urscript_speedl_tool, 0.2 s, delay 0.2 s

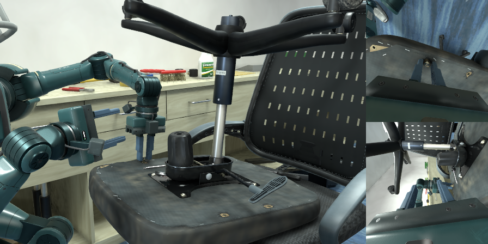R -146 175 741, 56 0 83, 18 97 -13, 50. L -119 336 1023, -8 100 -5, 80 9 60, 21. Camera 988, 0 22 98, 100 1 0

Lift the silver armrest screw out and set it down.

speedl(in_tool([0.000, 0.000, 0.000, 0.00, 0.00, 0.00]), a=5) # right
rq_move(139) # right
speedl(in_tool([0.001, 0.000, 0.002, -0.01, 0.01, 1.95]), a=5) # left
rq_move(206) # left
